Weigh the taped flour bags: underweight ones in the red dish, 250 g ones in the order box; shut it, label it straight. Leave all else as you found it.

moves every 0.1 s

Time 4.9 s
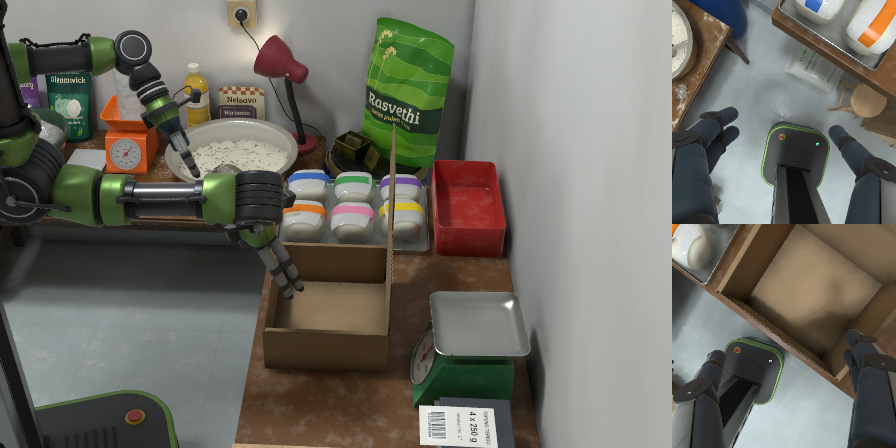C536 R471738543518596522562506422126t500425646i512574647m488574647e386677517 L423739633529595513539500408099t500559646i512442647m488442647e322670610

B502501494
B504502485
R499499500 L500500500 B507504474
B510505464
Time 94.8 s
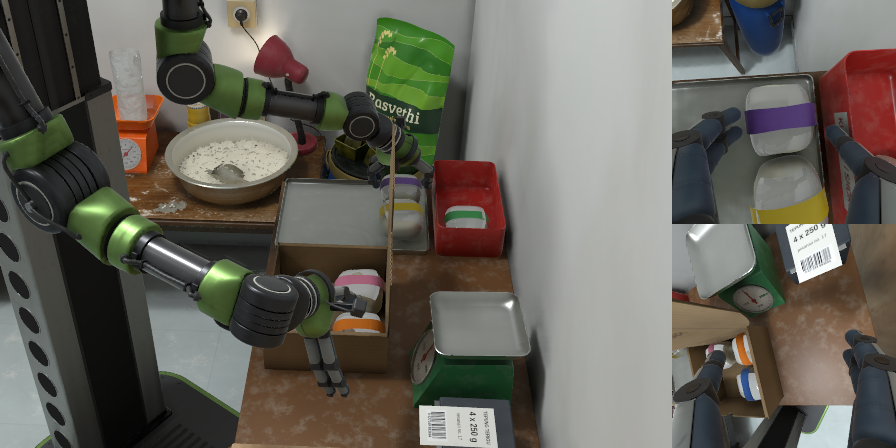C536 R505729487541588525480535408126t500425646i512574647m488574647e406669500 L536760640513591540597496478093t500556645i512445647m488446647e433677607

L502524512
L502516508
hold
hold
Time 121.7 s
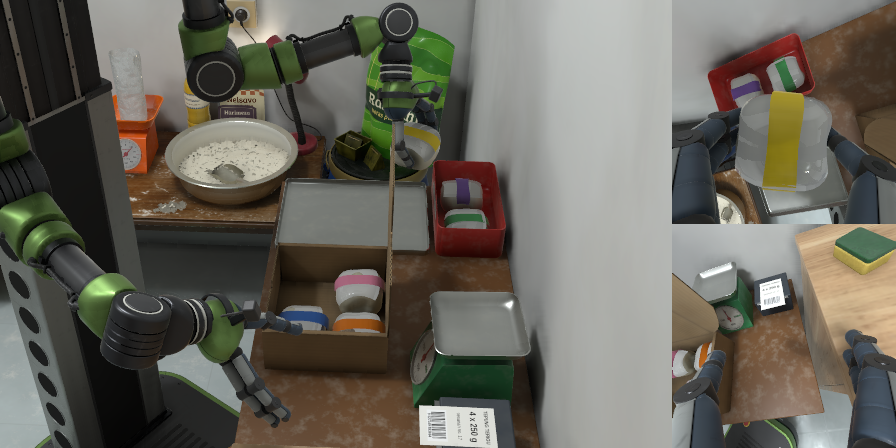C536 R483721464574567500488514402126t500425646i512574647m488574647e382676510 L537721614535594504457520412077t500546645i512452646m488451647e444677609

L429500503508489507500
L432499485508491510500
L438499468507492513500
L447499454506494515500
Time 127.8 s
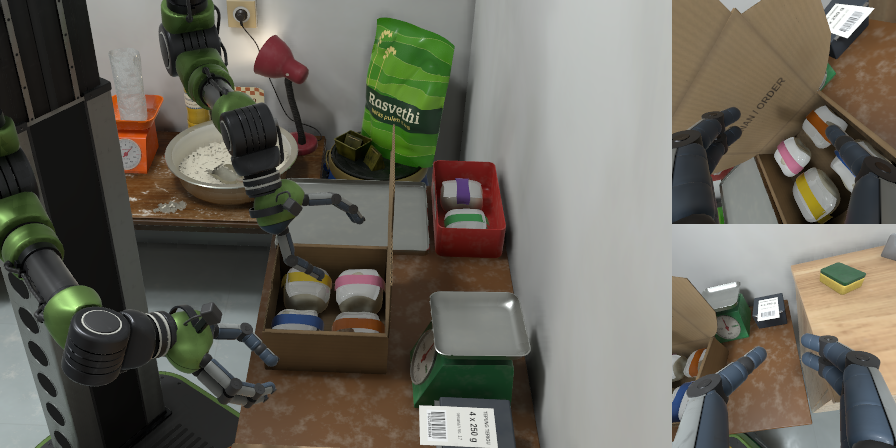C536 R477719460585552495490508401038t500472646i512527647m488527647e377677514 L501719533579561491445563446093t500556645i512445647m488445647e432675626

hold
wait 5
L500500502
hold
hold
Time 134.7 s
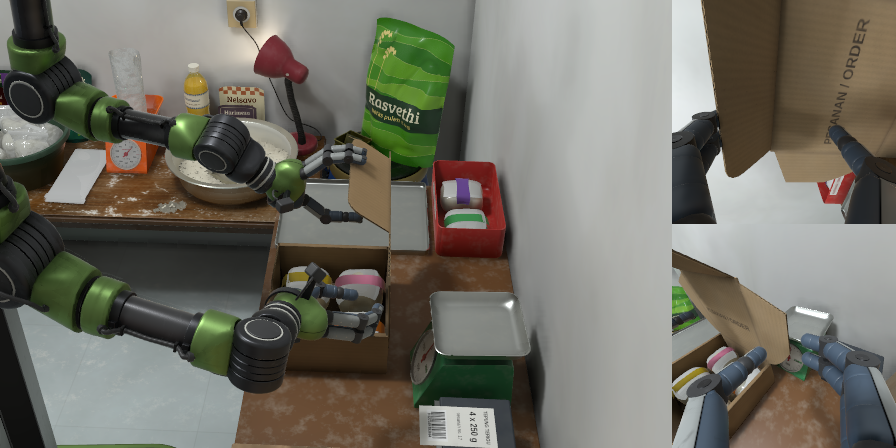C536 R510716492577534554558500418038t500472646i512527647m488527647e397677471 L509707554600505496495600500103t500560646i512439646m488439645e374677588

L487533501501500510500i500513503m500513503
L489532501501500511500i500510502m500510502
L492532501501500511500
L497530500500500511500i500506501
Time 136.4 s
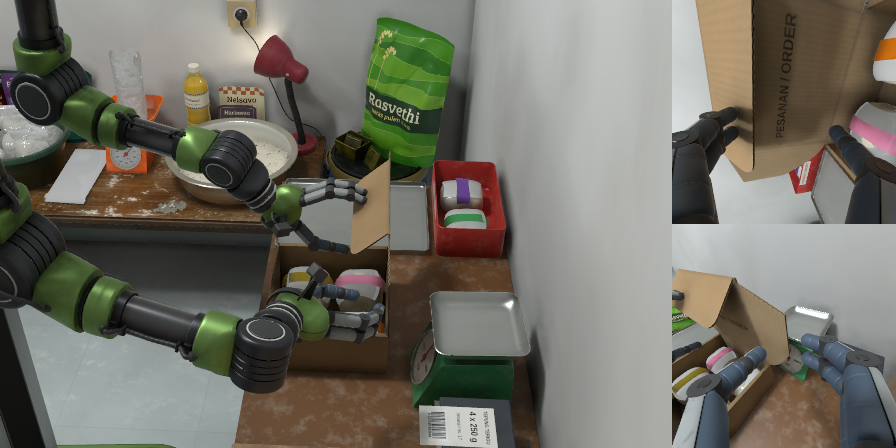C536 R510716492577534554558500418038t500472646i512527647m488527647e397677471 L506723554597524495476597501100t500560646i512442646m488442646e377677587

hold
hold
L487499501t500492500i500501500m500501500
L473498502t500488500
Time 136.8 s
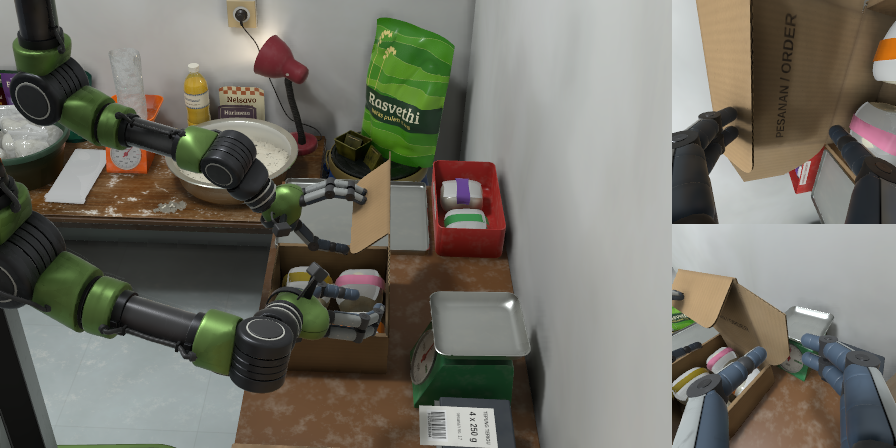C536 R510716493577534554558500418038t500472646i512527647m488527647e397677471 L506723554597524496476597501100t500559646i512442646m488442646e376677587

L455497504t500488500
L444495506498500502500t500488500
L449494514493501504500t500488500
L462494521486501507500t500488500
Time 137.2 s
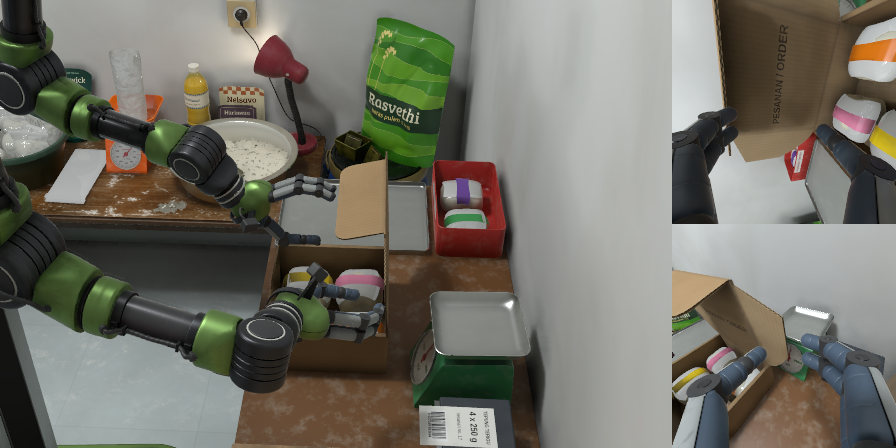C536 R510716493577534554558500418038t500472646i512527647m488527647e397677471 L491722556597526495474597499084t500543646i512442646m488442646e364674593

L481494527481501510500t500488500
L494494528478502511500i500501500m500502500
L502494528478502511500t500498500i500506501m500506501
L504494528477502511500t500497499i500504500m500504500
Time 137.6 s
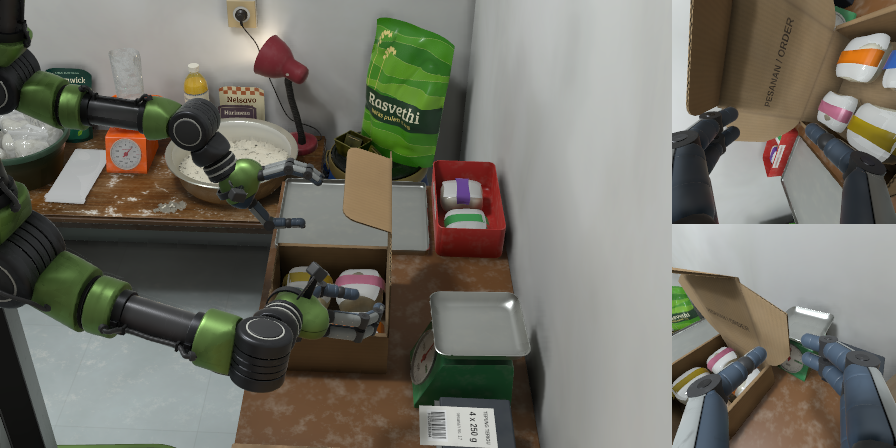C536 R510716493577534554558500418038t500472646i512527647m488527647e397677471 L486721565593535487463590479071t500532646i512444646m488444646e357673588

L504494528477502511500t500496500i500512500m500511500
L504494528477502511500i500512500m500512500
L504494529477502511500i500512500m500512500
L505494529477502511500i500512500m500512500
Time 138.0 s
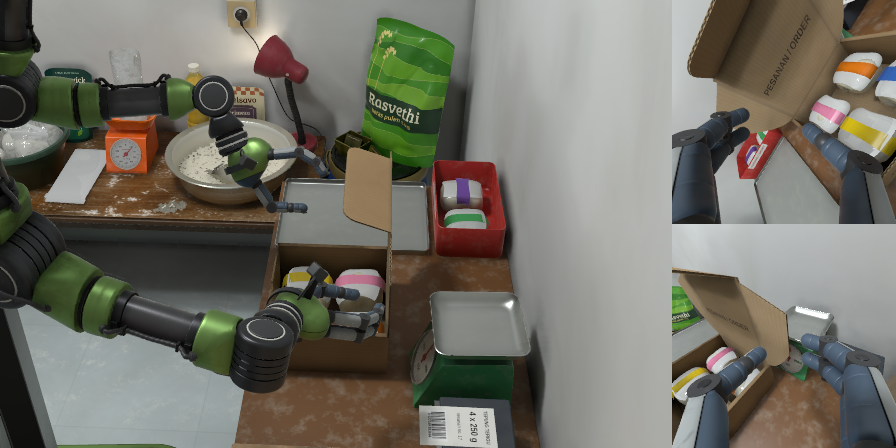C536 R510716493577534554558500418038t500472646i512527647m488527647e397677471 L488720573588541475452577458055t500529646i512456647m488456647e363675580

L508495529477501511500i500512500m500512500
L512495528477501511500i500512500m500512500
L517496527477500510500t500499500i500501500m500501500
L522495526477500510500t500495499i500501500m500501500
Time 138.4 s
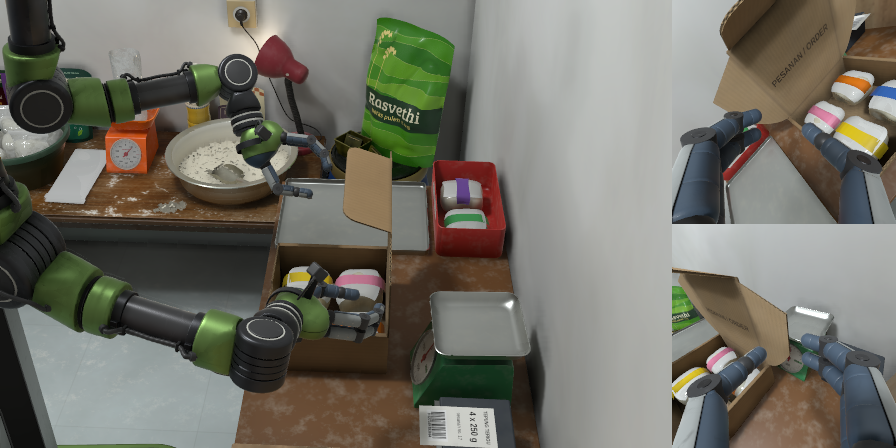C536 R510716493577534554558500418038t500472646i512527647m488527647e397677471 L491719582582544463443557441043t500528646i512468647m488468647e376677580

L527496524477500510500t500499500i500503500m500503500
L532496524477500511500t500501500i500505500m500505500
L534496523477500511500i500505500m500505500
R500499500500499500500 L535496522477501511500t500500499i500501500m500501500
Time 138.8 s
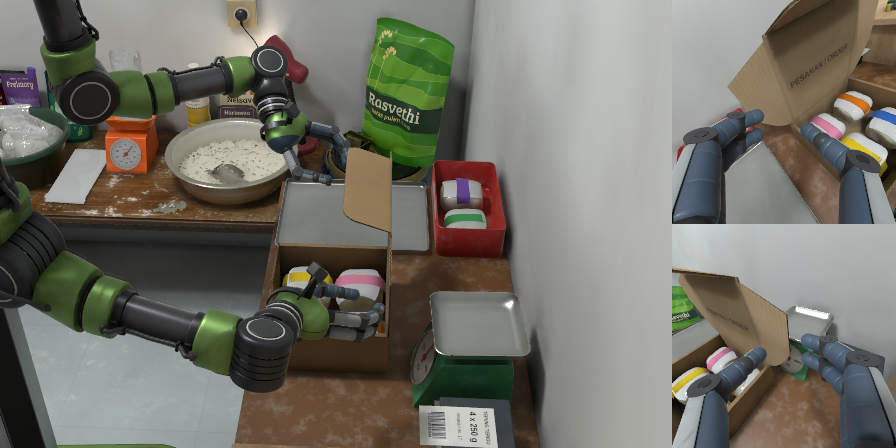C536 R510716493577534554558500418038t500472646i512527647m488527647e397677471 L501718590577542452438533429040t500528645i512471647m488470647e393677588

R506499501500497500500 L536496522477501510500t500501500i500502500m500503500
R514499503500494500500 L537496521478502510500i500502500m500502500
R521499507500491500500 L540497514482505509500
R526499510500489500500 L544497506487509507500
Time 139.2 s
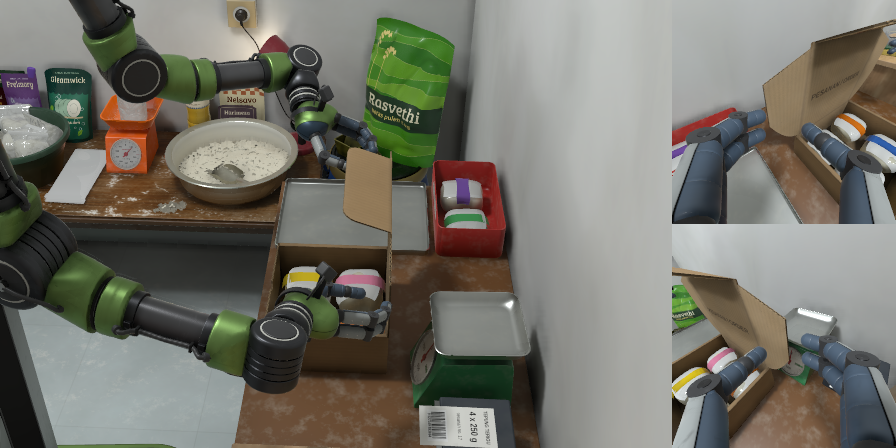C536 R514716494574534558562500421038t500472646i512527647m488527647e403676469 L513717596572536440434508425038t500528645i512472647m488473647e413671600

R523499516500490500500 L540498493492511504500
R516499522 L530497479496510502500
R508499525 L516498470499507501500
R502499525 L506498467
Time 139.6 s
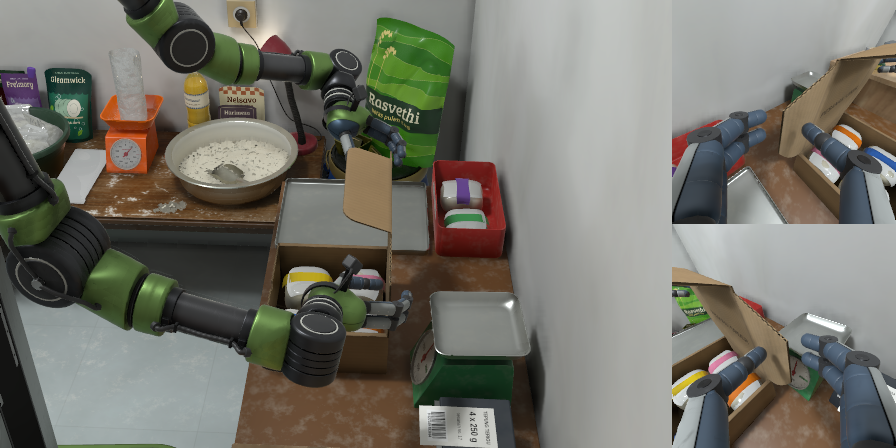C536 R521716500569535564568500427038t500472646i512527647m488527647e412674468 L525717592563534430426500433038t500528645i512473647m488473647e431662607

R500498519 L500498473
hold
R500499505
L500500498
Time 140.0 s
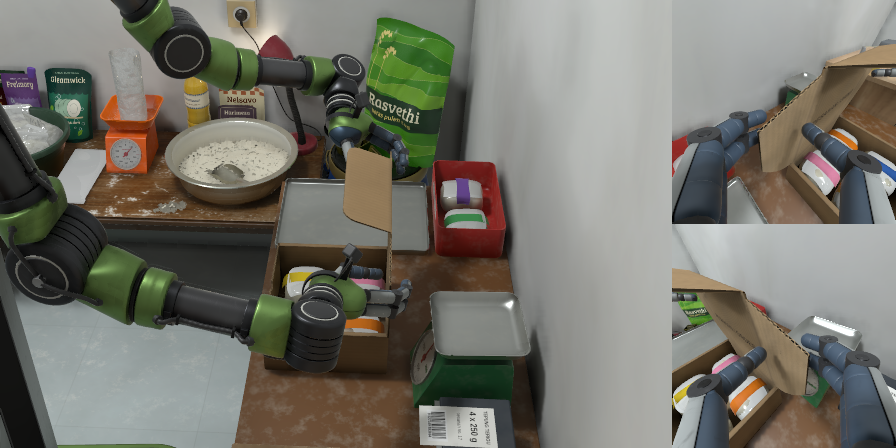C536 R521716505569534564568500427038t500472646i512527647m488527647e412674470 L525716585562534430425500434038t500528645i512473647m488473647e430663604

hold
hold
hold
hold
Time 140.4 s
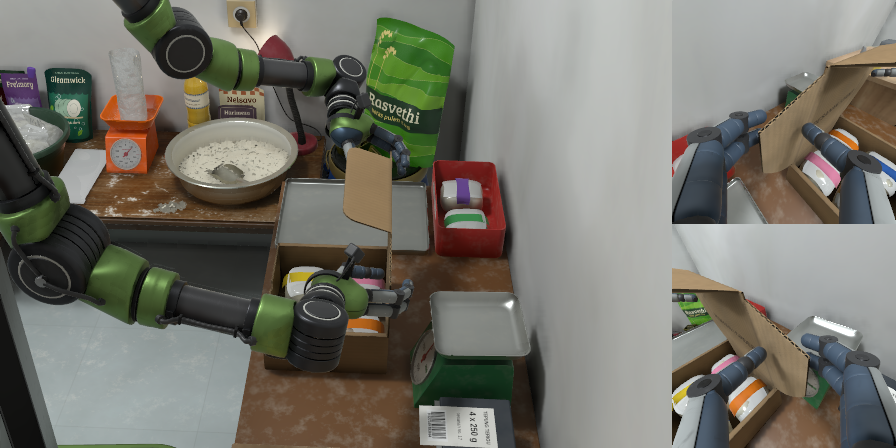C536 R521716505569534564568500427038t500472646i512527647m488527647e412674470 L525716585562534430425500434038t500528645i512473647m488473647e430663604

R497499499 L497498499
R497499499
R498499499 L498498499
hold
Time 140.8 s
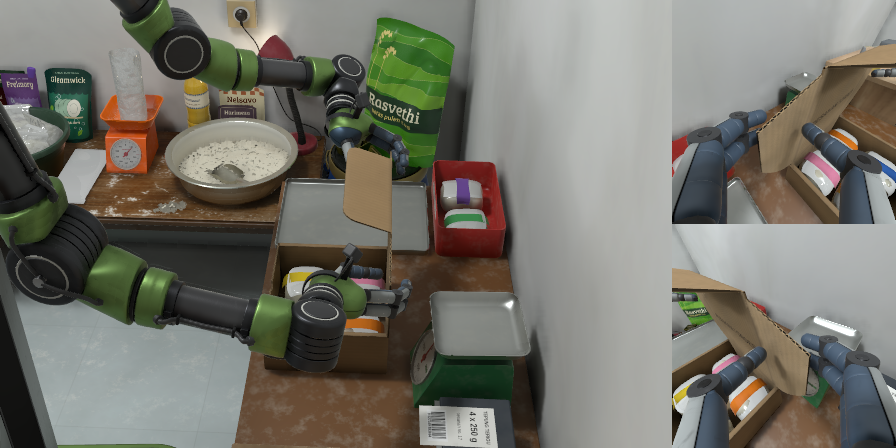C536 R521716505569534564568500427038t500472646i512527647m488527647e412674470 L525716585562534430425500434038t500528645i512473647m488473647e430663604

R499499499
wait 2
Rt500505500i500494500m500494500 Lt500495500i500505500m500505500
hold
Rt500505500i500494500m500494500 Lt500495500i500505500m500505500
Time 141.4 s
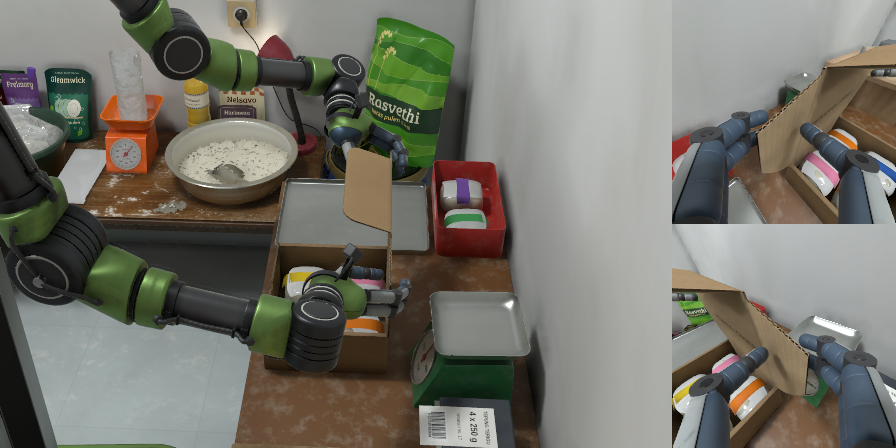C536 R521716505569534564568500427031t500475646i512523647m488523647e412674470 L525716585562534430425500434032t500525645i512476647m488476647e430663604

Rt500505500i500494500m500494500 Lt500495500i500505500m500505500
Rt500505500i500494500m500494500 Lt500495500i500505500m500505500
Rt500505500i500494500m500494500 Lt500495500i500505500m500505500
Rt500505500i500494500m500494500 Lt500495500i500505500m500505500
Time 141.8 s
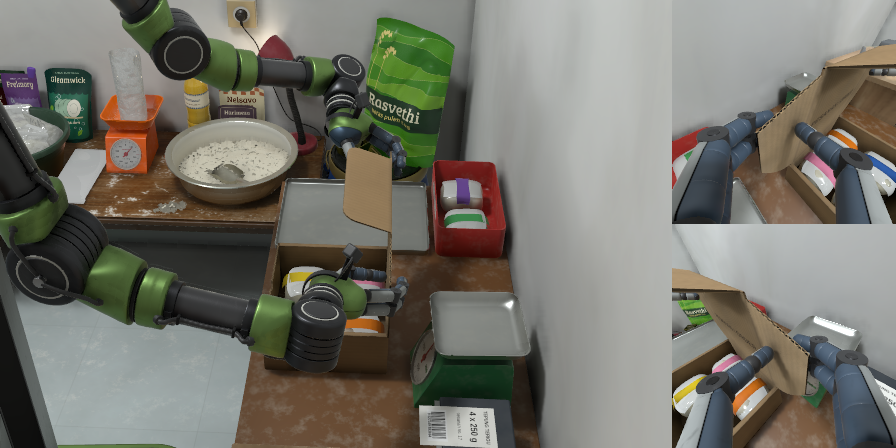C536 R521716505569534564568500427019t500481646i512517647m488517647e412674470 L525716585562534430425500434021t500520645i512481647m488481647e430663604

Rt500505500i500494500m500494500 Lt500495500i500505500m500505500
Rt500505500i500494500m500494500 Lt500495500i500505500m500505500
Rt500505500i500494499m500494499 Lt500495500i500505500m500505500
Rt500501500i500494499m500499499 Lt500495500i500505500m500505500
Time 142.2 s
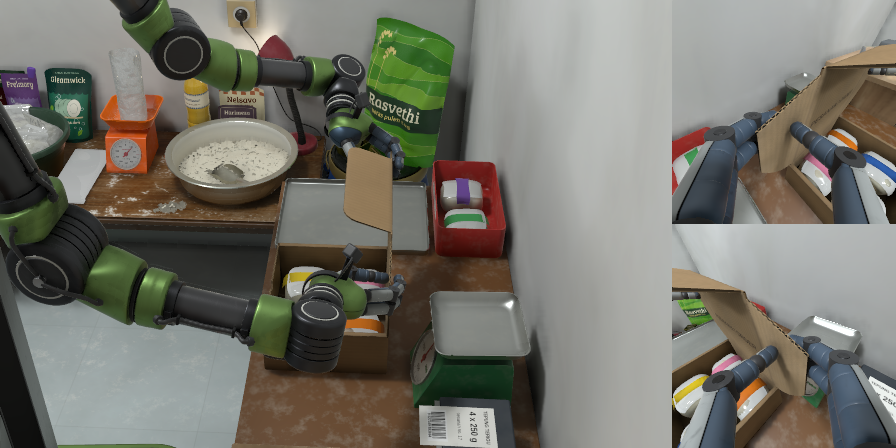C536 R521716505569534564568500427009t500486646i512510647m488512648e412674470 L525716585562534430425500434011t500515646i512487647m488486647e430663604

Ri500494500 Lt500501500i500505500m500501500
Rt500504498i500498499m500495498 Lt500501500i500505500
Rt500509496i500496498m500491497 Li500505500m500500499
Rt500513495i500494496m500488496 Lt500498499i500501499m500502499
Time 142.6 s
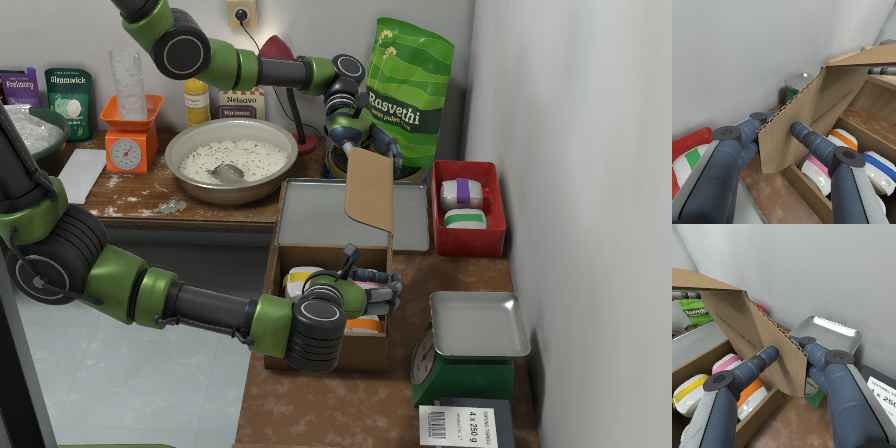C536 R521716505569534564568500427005t500487645i512506646m488511647e412674470 L525716585562534430425500434009t500515646i512492647m488487647e430663604

Rt500512495i500494497 Lt500493497i500503498m500505498
Lt500489495i500505497m500508497
Lt500488495i500507497m500510496
R497499499500501500500 L497499499500499500500i500507497m500510496
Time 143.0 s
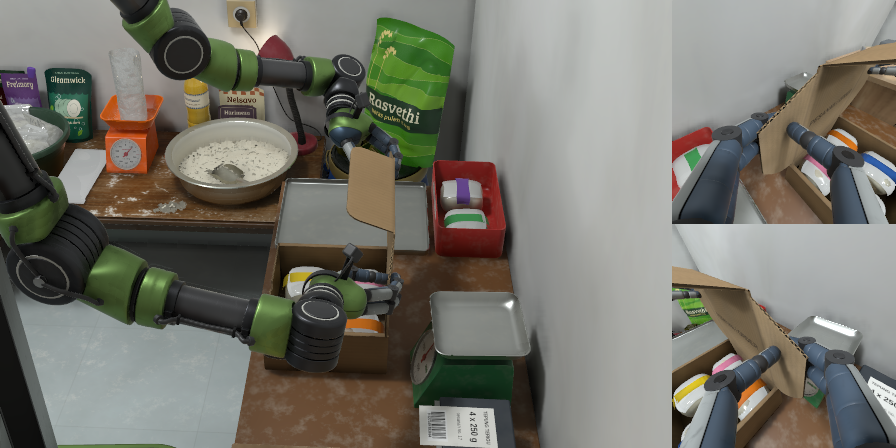C536 R521716505568534564569500427002t500488645i512505645m488510647e412674470 L525716585562534430425500434003t500511644i512494646m488488646e430663604

R493499500500503500500 L493499500500497500500t500491497
R487499502500505500500 L488499499500494500500
R481499504500508500500 L482499498500492500500
R477499507501511500500 L476499495500489500500
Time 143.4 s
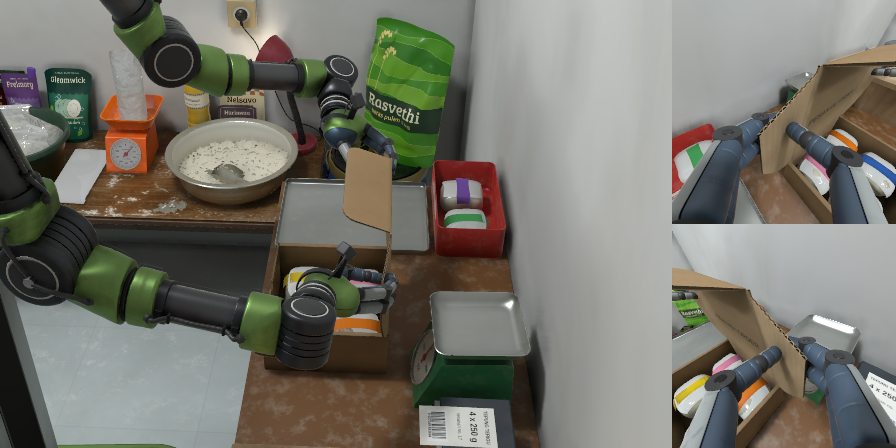C536 R518716506571535561565499424001t500489644i512505645m488510647e406675471 L522716585565535433428500431002t500510644i512494645m488489646e424667601

R474500511501513500500 L473500492499487500500
R473500515501514500500 L471500488499486500500
R472501518500515499500t500506498i500494497m500487495 L470501484499485500500t500494497m500512495
R472503521500515499500t500504499i500492497m500485494 L470503481500485499500
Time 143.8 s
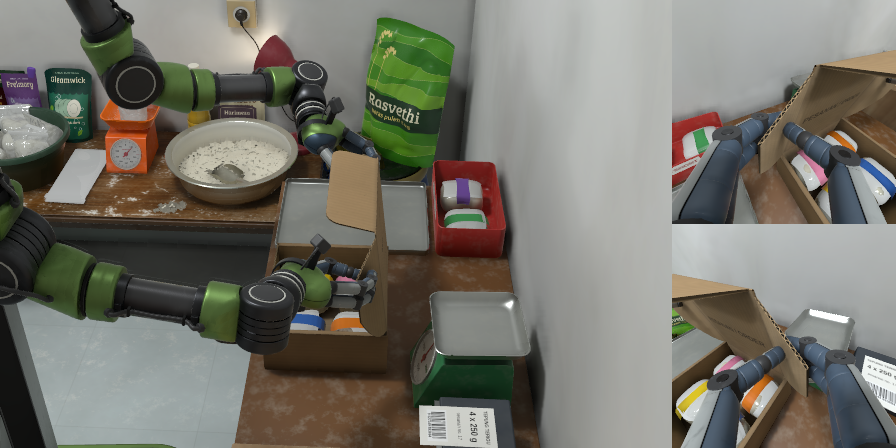C536 R510717509579535550553500415000t500493643i512507646m488512647e391677473 L514717583574535443439500421000t500507643i512493645m488487646e407674594

R472504524500515499500 L470504478500485499500t500497499i500508497m500513495
R474506526500515498500i500491496m500488495 L471506476500485497500m500510496
R475508528499515496500m500491496 L472509474501485496500m500508497
R473513524498513494500 L471512477502487494500t500495498m500506498
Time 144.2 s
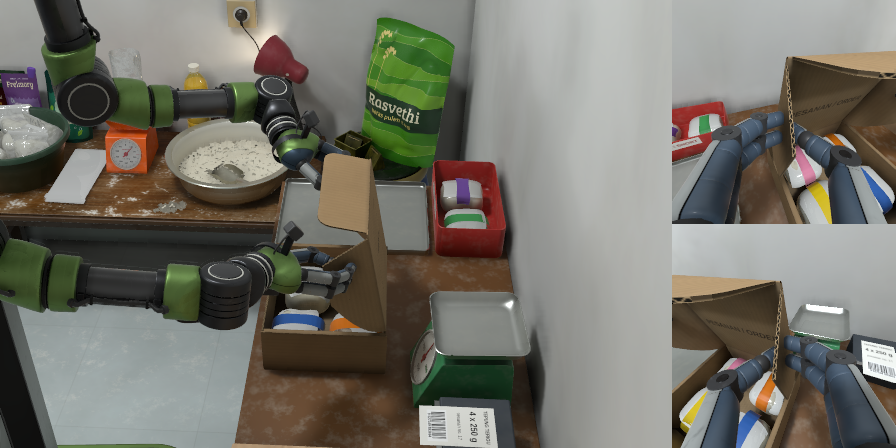C536 R503719516587534535538498407000t500491644i512507646m488507646e377677473 L506719576584533457454501411000t500509644i512492646m488493645e389677586

R471517517497508493500m500494497 L469517484503492493500t500494497m500504498
R469522509496502493500t500508496i500491496m500496498 L468522492503497492500i500509497m500502500
R469527505495498492500 L469527497504502492500
R471530503494496492500 L471530499504504492500
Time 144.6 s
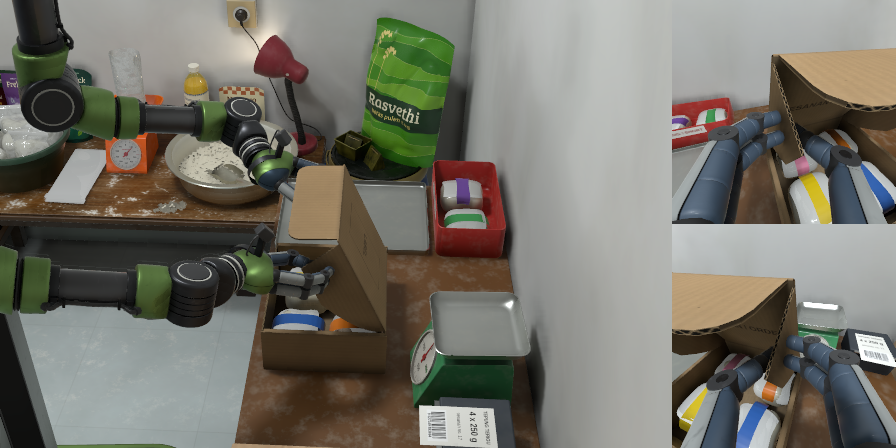C536 R494724519592527527531492405001t500490645i512510646m488506645e370675469 L496724573589527464461508408001t500510644i512489647m488494645e378677581

R473533503494495492500 L474533499505505492500
R476534503494495493500t500507497i500488496m500497499 L477534499504505492500
R479534503495495493500 L479534498504505493500
R483531502496496494500 L483531498504504494500
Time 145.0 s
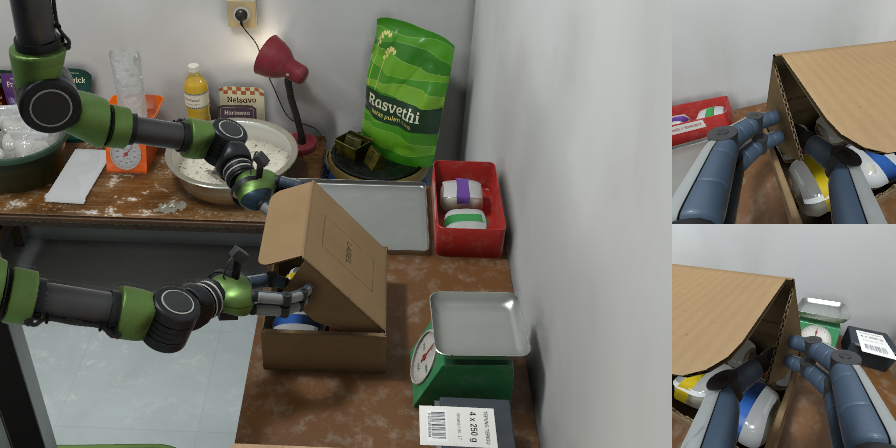C536 R486734520593520529533484407001t500490645i512512646m488506645e368675469 L489734574590520461458516410002t500509644i512487647m488494645e378677581

R488526502497496496500 L488526498503504496500i500514495m500501499
R492519502497497497500 L492519498503503497500
hold
Ri500486495m500498499 L498506497
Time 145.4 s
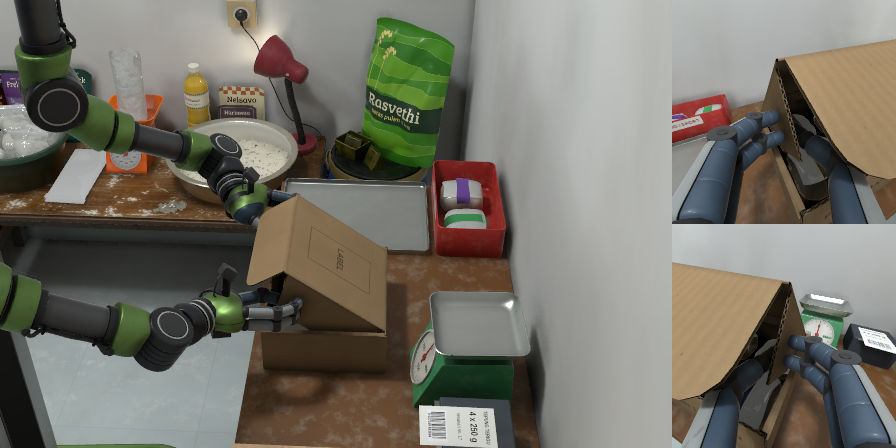C536 R483741520594517531534480408002t500490645i512512647m488505645e370675469 L485741574590517460457520412002t500510644i512487647m488494645e380677582

hold
hold
hold
R500501501t500505498i500491497m500499500 L500501499t500496498i500510496m500501500
R500501499t500501500i500498500m500499500 L500501501t500499500i500503499m500501500
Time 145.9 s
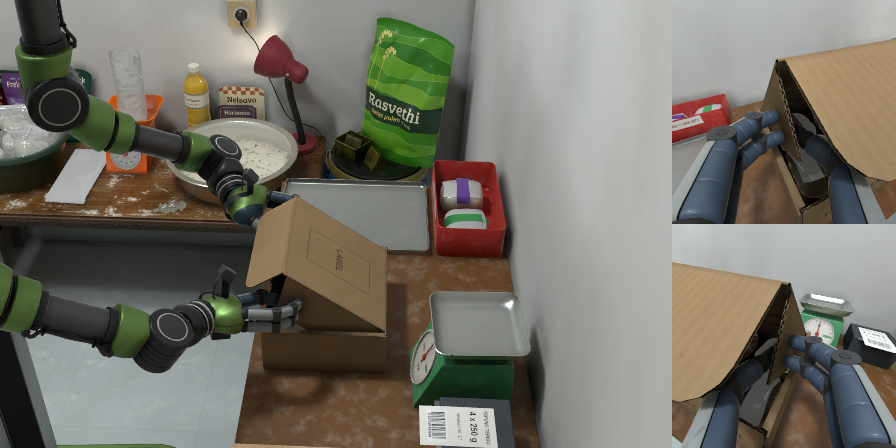C536 R482741519594517531534479408002t500490645i512512647m488506646e370675469 L485741574590517460457520412002t500510644i512487647m488494645e380677582

R500501497t500499500i500501500m500501500 L500501502t500501500i500499500m500499500
R498501496t500497500i500503500m500502500 L499501504t500503500i500497500m500497500
R490500496t500496500i500504500m500504500 L491501504t500504500i500496500m500496500
R480500496t500494500i500506500m500508500 L482501505t500506500i500494500m500493500
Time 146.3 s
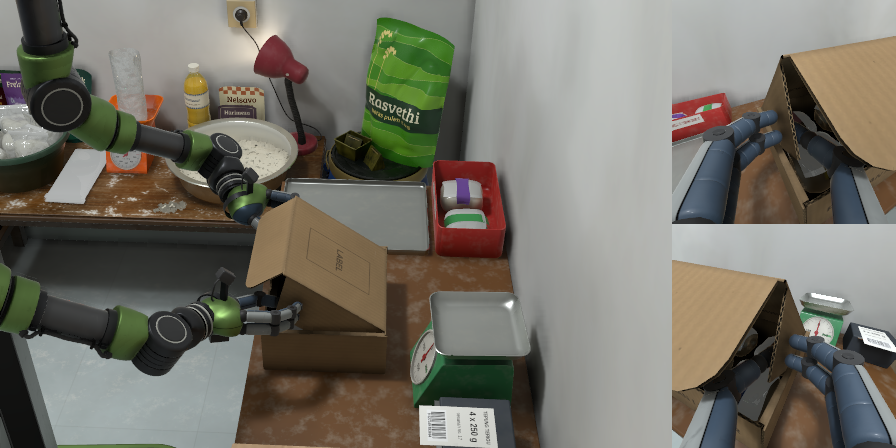C536 R481742518593517532535479409008t500486645i512515647m488508646e369675469 L484742576590517459456520412008t500513645i512484647m488491645e381677582

R470500493t500485500i500513500m500517501 L471500508t500506501i500496500m500492501
R464498488t500476500i500520500m500524501 L466497514i500498500
R466491473498500500500t500478500i500520500m500524501 L471491529500500502500m500495501
R472482462495499500500t500486500 L483484541500500506500t500502500i500501499m500497501
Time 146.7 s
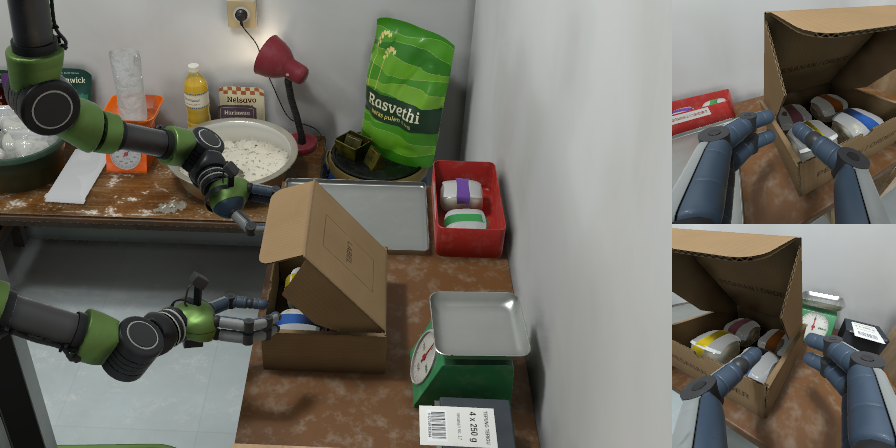C536 R471740513593518532535478409052t500464645i512534647m488532647e360673468 L475740581589518459456520413018t500518645i512481647m488484646e376677578

R482471466488499500500 L503474538499499513500
R491464478482500499500 L520466526499498519500t500501500
R498458489478500499500i500501500 L532461513499498523500
R501454493476500498500m500501500 L536458505499498524500
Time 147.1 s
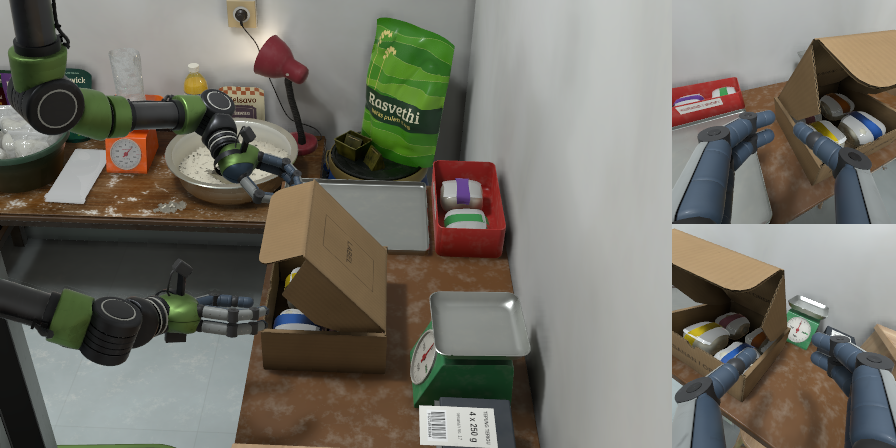C536 R468729506593523529536461415060t500461645i512538647m488537647e348668473 L480731590584536460454510412020t500519645i512482646m488482646e378677578

R502452495476500498500 L537457501499497525500
R502453496476500498500 L536458499498497525500
R502455499476500498500 L535462494498497525500
R502458502475500498500 L533467489498498525500
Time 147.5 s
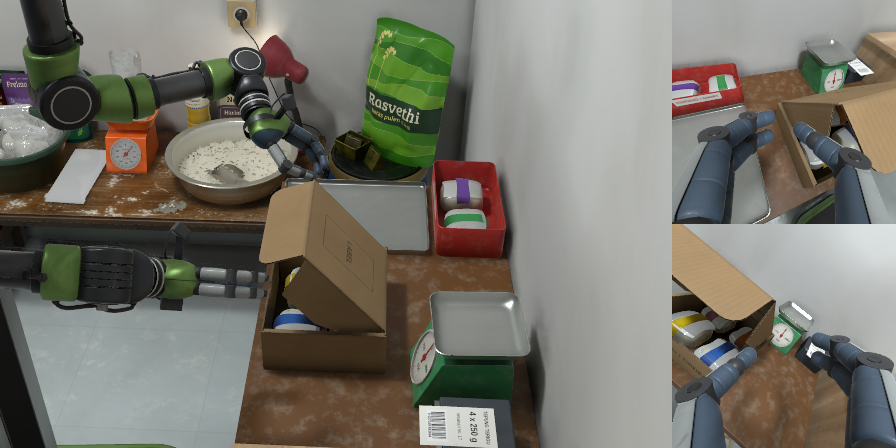C536 R468715505593529523536439429060t500461645i512538647m488538647e341665467 L492718589572558462456495410020t500519645i512482646m488482646e384677583

R503462509475500498500 L529474480499498525500
R503467515475500498500 L525481472499498525500
R504473523476501498500 L520489462499498525500
R505478530476501498500 L517494455499497525500
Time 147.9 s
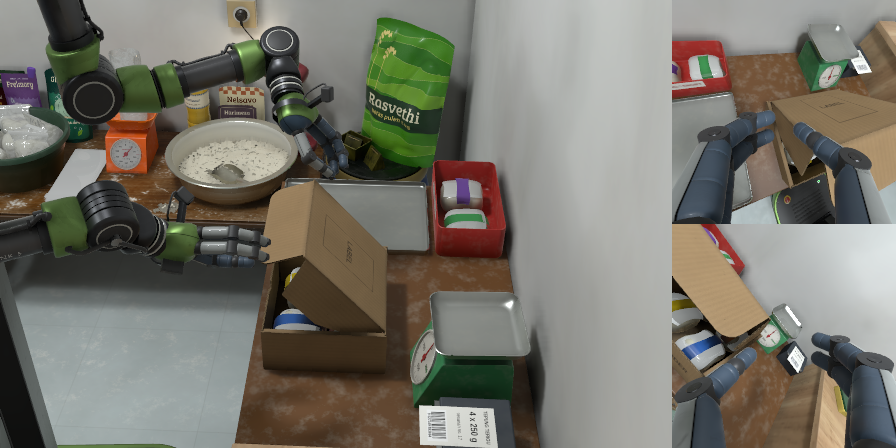C536 R469705510593533515536422449060t500461645i512538647m488538647e346665454 L500713580554575462461483409020t500519645i512482646m488482646e394677587

R505484537476501497500 L514499450498497525500
R505488541476501497500 L511503448498497525500
R505492544475501497500 L508506449498498525500
R505494545476501498500 L506508452499498523500
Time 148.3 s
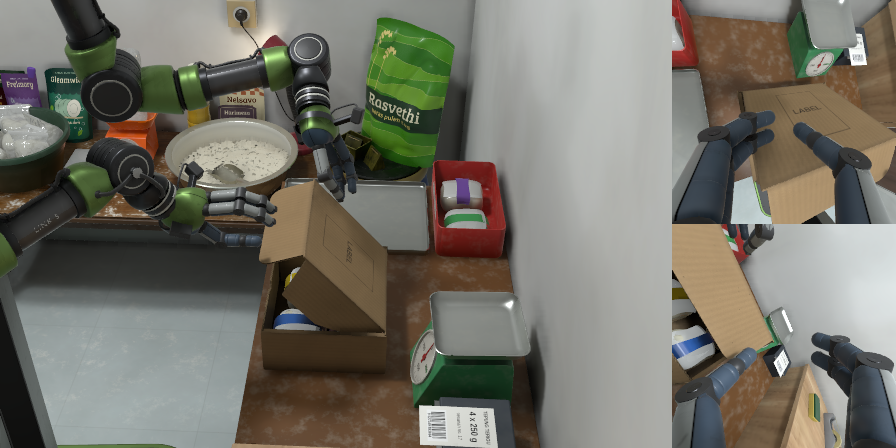C536 R471702523594533506533410472060t500461645i512538647m488538647e365671449 L503715564532587462471471409020t500519645i512482646m488482646e404675587

R505496545476500498500 L504507460499498519500
R504498542478500499500 L501506469499498514500
R502500535482500499500 L500503481499499509500
R501500526486500499500
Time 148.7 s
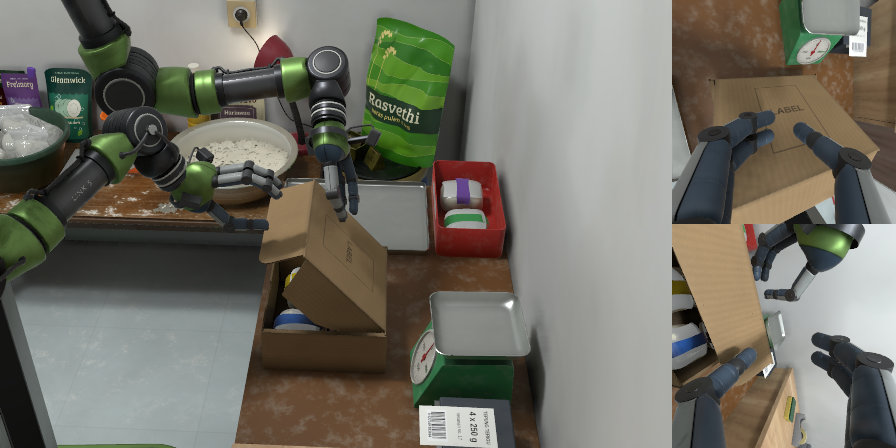C536 R473701536595531498531405494060t500461645i512538647m488538647e380676461 L504717554519591462477467409020t500519645i512482646m488482646e411674586

R500500516
R500500508496500500500
hold
hold
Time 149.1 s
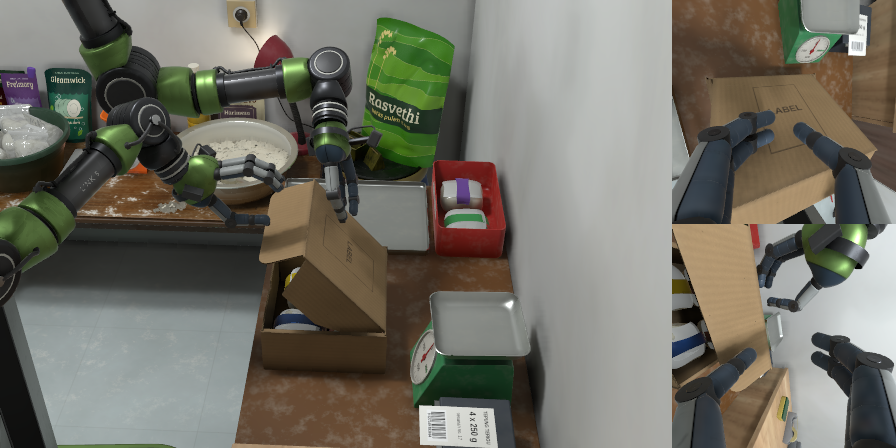C536 R473701539595531497531405499060t500461645i512538647m488538647e383677466 L504717554518591462478466409020t500519645i512482646m488482646e412673586

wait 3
L499500500
L500500500
R500500500
hold
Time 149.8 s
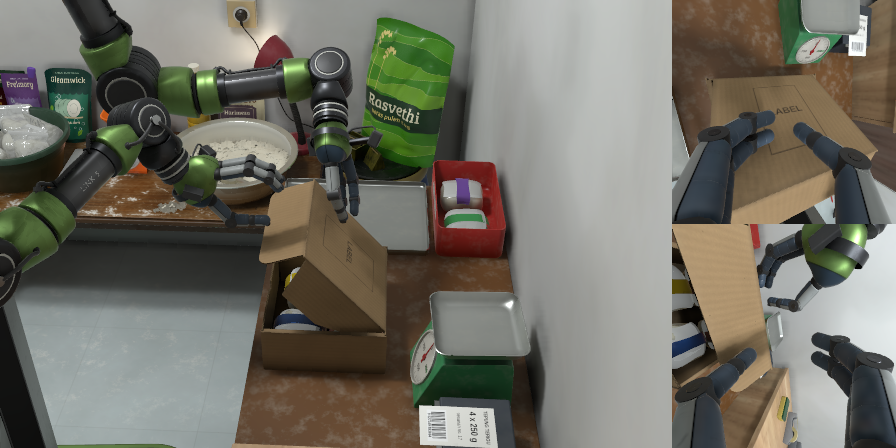C536 R473702539595531497531405499060t500461645i512538647m488538647e383677466 L504717554518591462478466409020t500519645i512482646m488482646e412673586

L499500500
hold
hold
R499507499 L495502500t500495500i500504500m500504500
R499515499 L491505500
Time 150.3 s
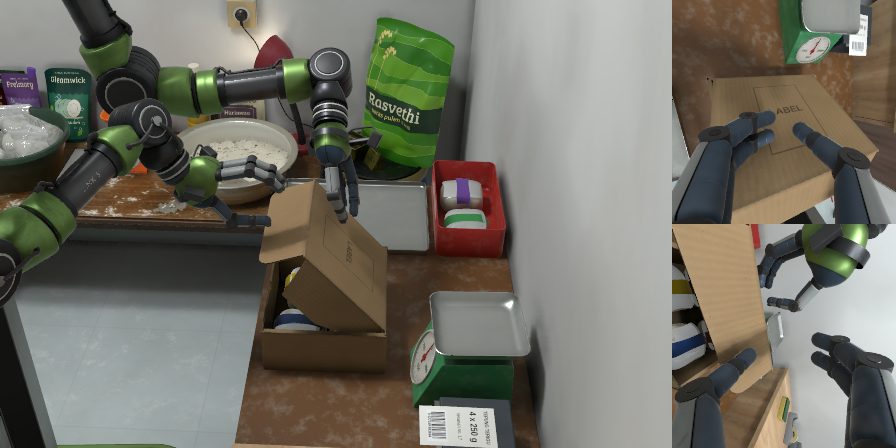C536 R473703539595531497531405499060t500461645i512538647m488538647e383677466 L504717554518591462478466409016t500517645i512483646m488484646e412673586

R499527499 L486509500m500505500
R499534500 L483511501t500499500i500499500m500501500
R498539500 L482512501t500496498i500502499m500503499
R498540500 L483513501t500492497i500506498m500505498
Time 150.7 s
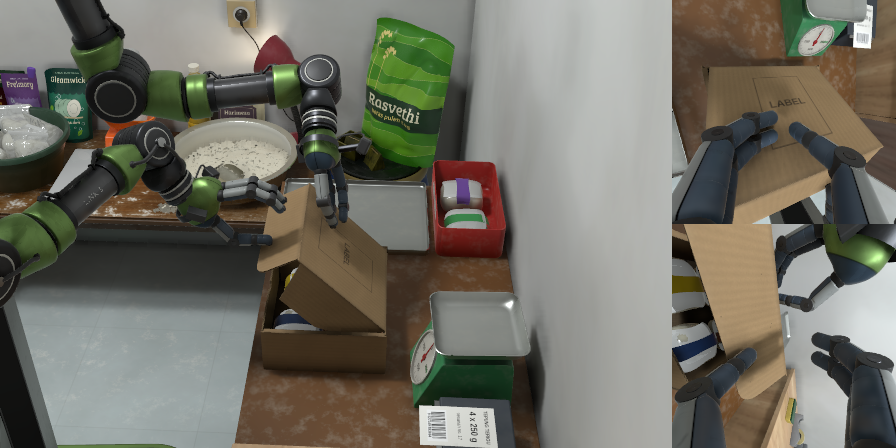C536 R473713539595531496531405499060t500461645i512538647m488538647e383677466 L499721554518591462478466409010t500513645i512485646m488487646e407674585

R498539500 L485513500t500489495i500509497m500508497
R500537500 L487513500
R502534500 L488512500i500505499m500505499
R504532499 L489512500t500498500
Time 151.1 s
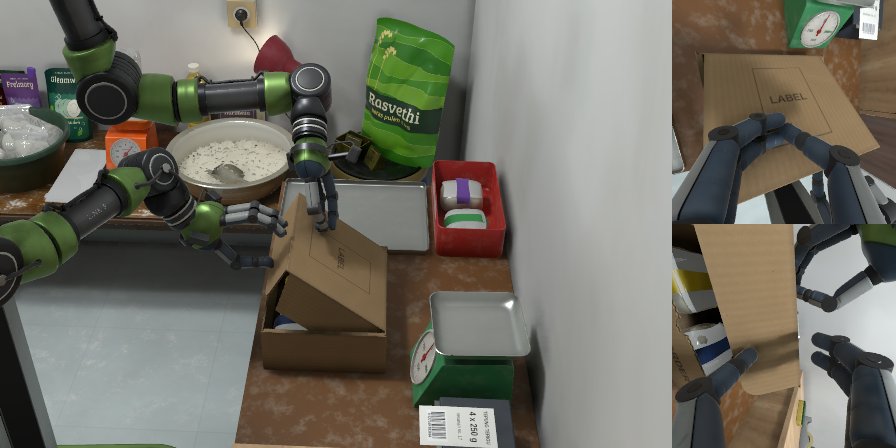C536 R474725539595531496531405499059t500462645i512538647m488538647e384677467 L495725554518591462477466409000t500504641i512493644m488494644e403675585

R505530499 L489513500t500508504i500495503m500494503
R504528499 L489514500t500509505m500492504
R501525499 L489514500m500491504
R499522499 L490515500m500492503
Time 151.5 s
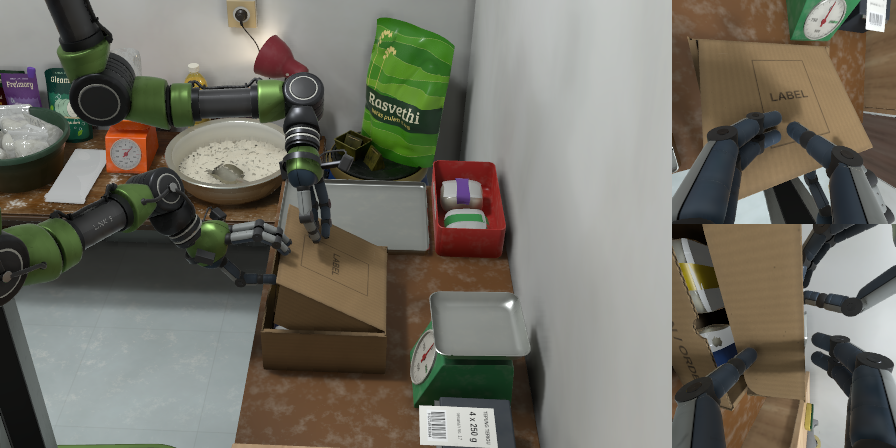C536 R475734539595531497531405499060t500461645i512538647m488538647e385677469 L492730554518591462478466409006t500512645i512489646m488490647e400676585

R497520500 L490516500m500493502
R496517500t500499501 L491517500
R494511500 L491519500m500494502
R491505500 L491520501
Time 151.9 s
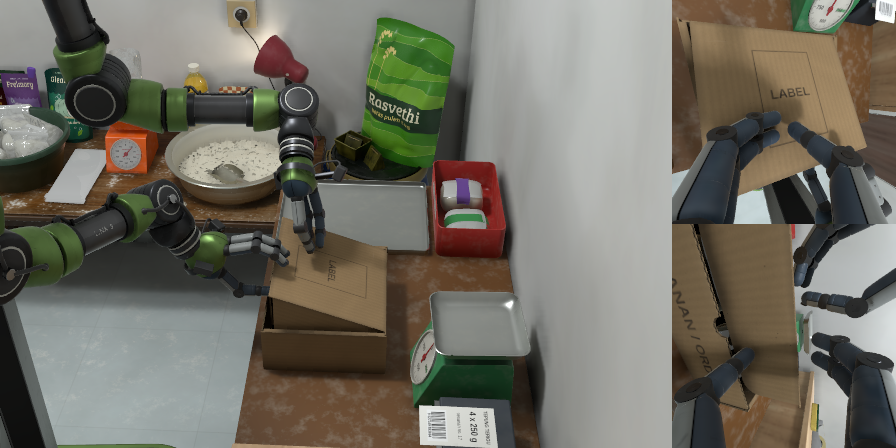C536 R474740539595531497531405499063t500458646i512538647m488538647e386677470 L489735554518591462478466409007t500513646i512488646m488489647e398676585

R482499501t500502500 L491521501m500494502
R473496501 L492521500
R470493499t500503499 L493520500
R470492495 L494520500
